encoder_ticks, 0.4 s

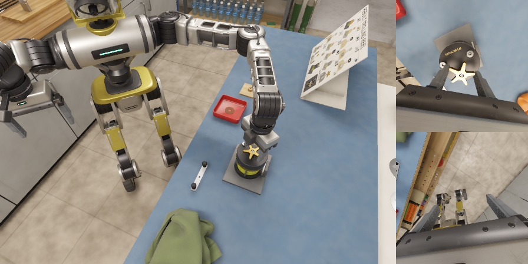R joints 138 53 -109 115 -56 97 -120, 344 -211 309, 0 0 -100, 0 -100 0, 110. L joints 95 50 -94 74 93 -90 123, 529 334 139, 0 0 -100, 99 15 0, 58. Torso joints 377. Base. Camera 862 25 793, -57 21 -79, 36 93 -2
3617,2649,811,3358,1408,3152,678,110,3125,2611,974,2892,3107,1027,3448,58,377,0,0,2048

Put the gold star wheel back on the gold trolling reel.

3613,2651,808,3363,1404,3146,679,110,3113,2604,981,2879,3102,1025,3237,54,381,0,0,2048
